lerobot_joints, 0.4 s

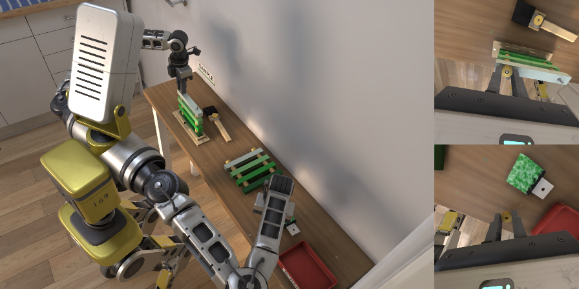R joints 114 104 -117 126 -96 91 1, 274 -417 51, 0 0 -100, 39 -92 0, 21. L joints 106 39 -96 97 103 -93 -139, 454 159 164, 0 0 -100, -29 -96 0, 21. Torso joints 335. Base. Camera -201 -595 973, 50 43 -76, 67 -74 2
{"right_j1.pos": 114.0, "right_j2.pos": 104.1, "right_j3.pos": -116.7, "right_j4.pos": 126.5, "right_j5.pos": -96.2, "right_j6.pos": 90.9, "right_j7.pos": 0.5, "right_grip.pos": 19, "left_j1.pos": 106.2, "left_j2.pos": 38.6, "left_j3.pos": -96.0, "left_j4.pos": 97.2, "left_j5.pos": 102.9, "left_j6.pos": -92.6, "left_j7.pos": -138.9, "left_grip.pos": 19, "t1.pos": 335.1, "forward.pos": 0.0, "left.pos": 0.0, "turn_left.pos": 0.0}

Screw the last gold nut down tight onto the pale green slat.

{"right_j1.pos": 114.0, "right_j2.pos": 104.1, "right_j3.pos": -116.6, "right_j4.pos": 126.5, "right_j5.pos": -96.2, "right_j6.pos": 91.0, "right_j7.pos": 0.5, "right_grip.pos": 0, "left_j1.pos": 105.5, "left_j2.pos": 38.5, "left_j3.pos": -95.0, "left_j4.pos": 97.2, "left_j5.pos": 102.5, "left_j6.pos": -93.2, "left_j7.pos": -167.2, "left_grip.pos": 29, "t1.pos": 334.8, "forward.pos": -0.1, "left.pos": 0.0, "turn_left.pos": 0.0}
